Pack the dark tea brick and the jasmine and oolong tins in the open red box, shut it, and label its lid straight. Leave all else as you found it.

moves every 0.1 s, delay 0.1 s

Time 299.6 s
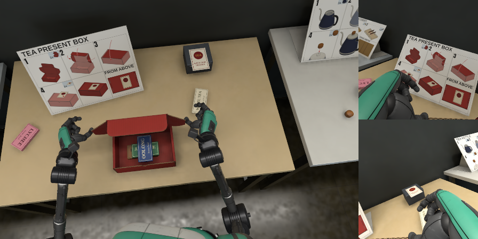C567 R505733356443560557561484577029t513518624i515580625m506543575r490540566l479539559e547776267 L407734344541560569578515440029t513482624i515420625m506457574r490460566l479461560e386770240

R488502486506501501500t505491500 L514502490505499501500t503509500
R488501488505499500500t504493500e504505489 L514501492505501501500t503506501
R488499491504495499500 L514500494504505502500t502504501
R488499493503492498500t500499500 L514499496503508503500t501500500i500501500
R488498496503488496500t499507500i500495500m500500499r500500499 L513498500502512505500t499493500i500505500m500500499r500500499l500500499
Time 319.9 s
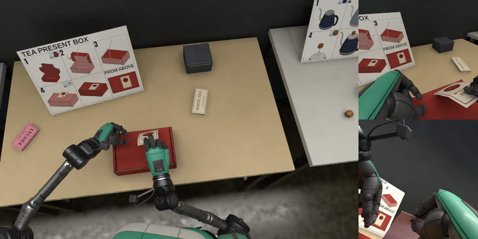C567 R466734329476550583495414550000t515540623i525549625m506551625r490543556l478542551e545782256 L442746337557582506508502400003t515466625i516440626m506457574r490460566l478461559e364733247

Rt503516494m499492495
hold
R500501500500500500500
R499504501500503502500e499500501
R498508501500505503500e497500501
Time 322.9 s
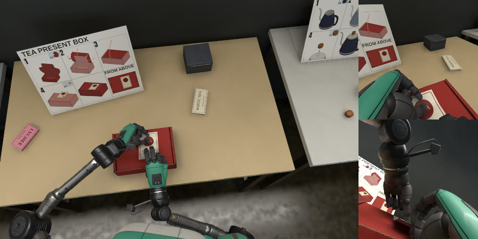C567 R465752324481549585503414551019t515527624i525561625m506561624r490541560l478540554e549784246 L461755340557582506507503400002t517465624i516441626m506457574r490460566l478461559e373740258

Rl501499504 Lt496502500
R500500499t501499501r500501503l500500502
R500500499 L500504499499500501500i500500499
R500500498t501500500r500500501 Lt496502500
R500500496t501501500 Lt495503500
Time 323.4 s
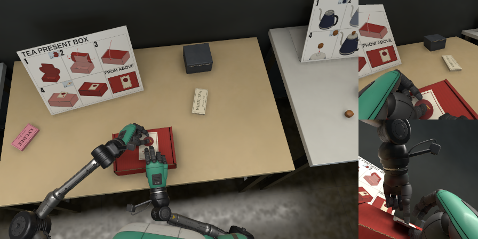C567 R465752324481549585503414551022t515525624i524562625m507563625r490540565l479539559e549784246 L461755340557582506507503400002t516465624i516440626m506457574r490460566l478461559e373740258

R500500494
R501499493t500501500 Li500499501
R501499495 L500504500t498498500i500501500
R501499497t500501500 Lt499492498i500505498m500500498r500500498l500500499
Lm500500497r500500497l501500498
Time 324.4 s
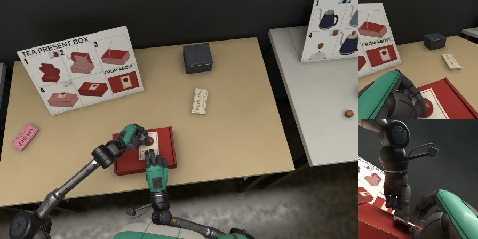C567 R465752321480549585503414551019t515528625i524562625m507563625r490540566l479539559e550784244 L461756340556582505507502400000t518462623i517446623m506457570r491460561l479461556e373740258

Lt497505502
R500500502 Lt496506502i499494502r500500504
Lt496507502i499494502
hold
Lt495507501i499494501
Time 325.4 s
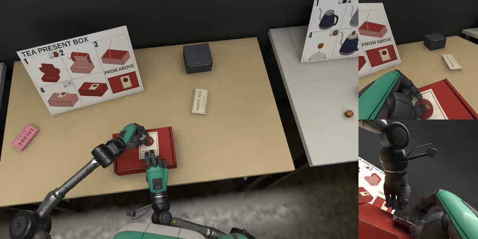C567 R466752319481549585503414550016t516531625i524562625m507563625r490540566l479539559e550784244 L461755340557582504507501400001t516464624i516441625m507456575r490459566l479461560e373739259

R527487505t499496500i500504500m500504501e521495501 L500502499494500500500
R534485523e526491508 L500497498t496505500
R537484534t500495500i500505500m500505500e529487514 L501494491
R539483538t500494500i500506500m500506500e530484516 L503492481t501498500i499497500
R539483538t500496500i500504500m500504500e530482515 L504496474t503495499i500502499
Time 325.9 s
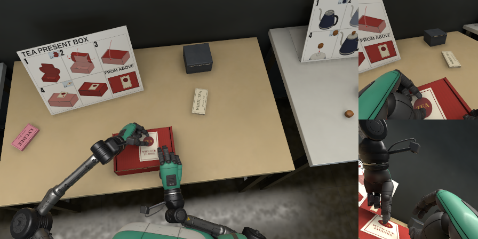C567 R480746324480549585503414551025t515527625i524566625m507567625r490540566l479539559e562781245 L461754338557582499507493400011t511472625i515437627m507456575r490459566l479461560e373738260

R539483538t500492500i500507500m500507500e530480514 L504502475t503494499i500504499
R539484538t500496500i500503500m500503500e529478513 L502508482
R540484539t500492500i500507500m500507500e528477511 L501511490t501498500i500502500
R532487531t500497500i500503500m500503500e521481508 L501510496501500500500
R518492517t500495500i500506500m500506500e511489504 L501506498504500500500
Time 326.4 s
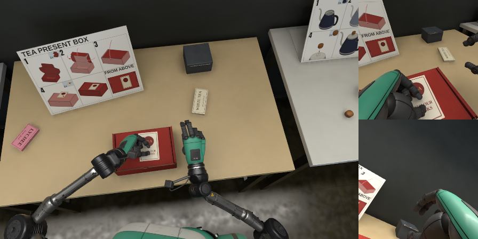C567 R501737344480549585503414551041t515519625i524574625m507575625r490540566l479539559e578770252 L462755328557582499507494400003t514466624i516440626m507456575r490459566l479461560e370739255

Re503497502 L501506497506501501500
Rt500497500 L501505498507501502500i500499500
L501503498506500502500
L501499497
L502497493
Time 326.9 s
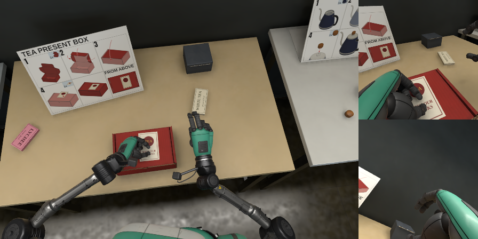C567 R505735348480549585504414551052t515514625i524580625m507581625r490540566l479539560e581767254 L462755328556582508507505400001t516465624i516441626m507456575r490459566l479461560e368739252

L503497485t499502501
L502501484t500501500
L501506489
L501507496e498499496
Le498498498
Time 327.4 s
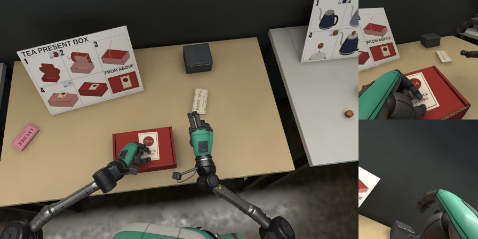C567 R505735348480549585504414551052t515513625i524580625m507581625r490540566l479539560e581767254 L463755322556582509507506400002t516465624i516440626m507456575r490459566l479461560e367739250

hold
Lt498503501
hold
L501502500t497506501i499497500
L500499500t497507501
L495491500t497512501i499493500
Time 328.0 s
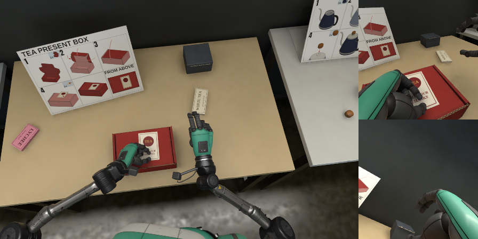C567 R505735348480549585504414551052t515513625i524580625m507581625r490540566l479539560e581767253 L463756322556582509507506400001t516464624i516440625m507456575r490459566l479461560e367738249

L486482499t497513501
L474475498t500505500
L464474497t501504500i500494500
R500500500 L458473496t502501500i500496500
L456473496t501505500i500492500
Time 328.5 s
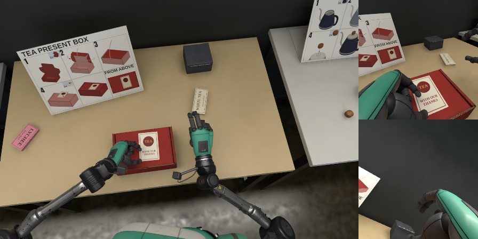C567 R505735348480549585504414551052t515513625i524580625m507581625r490540566l479539560e581767253 L453747321556583509507506400017t514476625i515433625m507456575r490459566l479461560e362732243

L456474496t501502500i500497500
L458475497t500507500i500493500
L466479498t500503500i500497500
L476485498t500506500i500494500
L486492499
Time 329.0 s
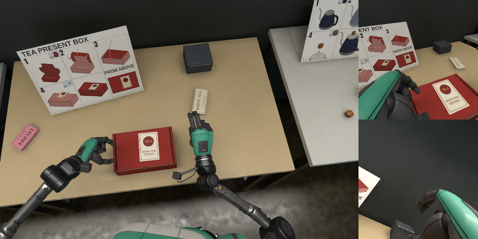C567 R505735348480549585504414551052t515513625i524580625m507581625r490540566l479539560e581767253 L432734320556583509507506400028t515483625i515424625m507456575r490459566l479461560e355720227

hold
hold
L500500500
hold
hold
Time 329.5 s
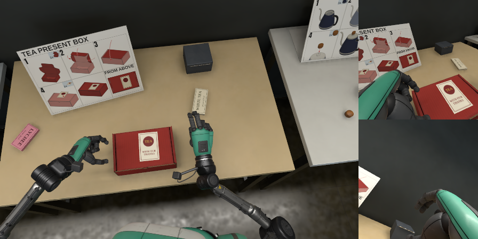C567 R505735348480549585504414551052t515513625i524580625m507581625r490540566l479539560e581767253 L428732320556583508507505400033t515486625i515420625m506456575r490459566l479461560e354718224

hold
hold
hold
hold
hold
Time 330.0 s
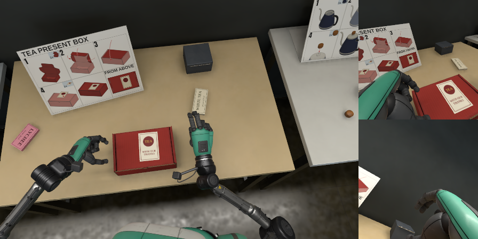C567 R505735348480549585504414551052t515513625i524580625m507581625r490540566l479539560e581767253 L428732320556583508507505400033t515486625i515420625m506456575r490459566l479461560e354718224

done
